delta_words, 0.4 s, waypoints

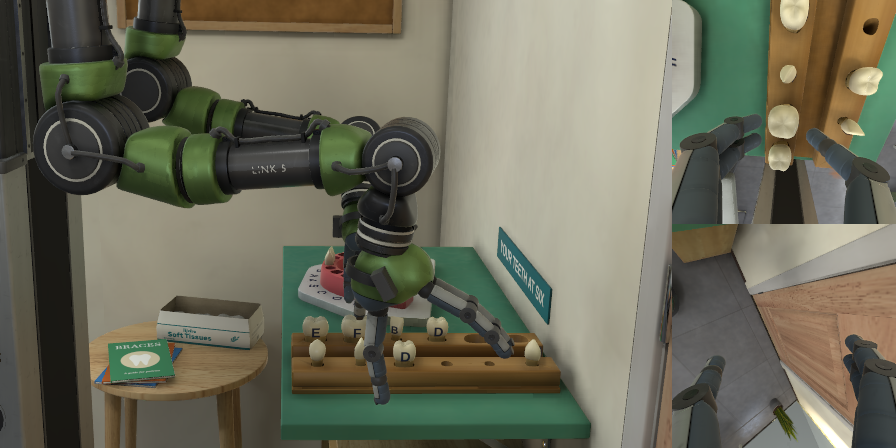R 121 412 923, 49 87 -11, 85 -50 -18, 126, tips 0 -75 146, 12 74 147, -12 74 147. L 44 485 1324, -1 100 1, 5 1 -100, 48, tips 0 33 146, 12 -32 147, -12 -32 147. Base. Camera 581, 1 27 96, 100 -2 0

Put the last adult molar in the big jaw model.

R right 0i500500500m500500500 L left 2 down 31 close 8t500495500i500505500m500505500 B500500500
